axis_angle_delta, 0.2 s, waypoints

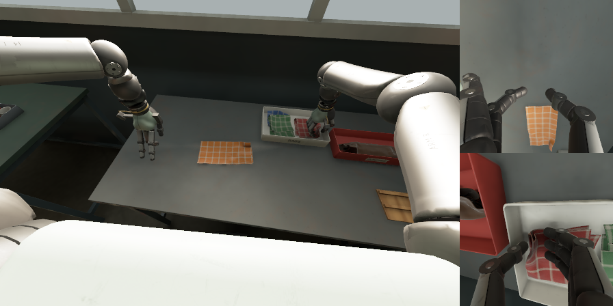R 685 -391 863, -1 -25 -97, 1 97 -25, 26, tips 0 -23 145, 23 21 146, 0 21 147, -23 21 147. L 501 334 954, 1 0 -100, 100 -4 1, 30, tips 0 25 145, 23 -95 136, 0 -23 147, -23 -102 129. Base. Head 5 56. Camera 127 7 1443, 55 5 -83, 9 -100 0

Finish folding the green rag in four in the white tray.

right position: 0.0 0.0 1.2; rotation: 0.98 0.18 0.03 0.6; gripper: 2.7; thumb: 0.0 0.0 0.0; index: 0.0 0.0 0.0; middle: 0.0 0.0 0.0; ring: 0.0 0.0 0.0
left position: 0.0 0.0 0.0; gripper: 3.0; thumb: 0.0 0.0 0.0; index: 0.0 -0.4 -0.4; middle: 0.0 0.0 0.0; ring: 0.0 0.0 0.0
base: 0.0 0.0 0.0
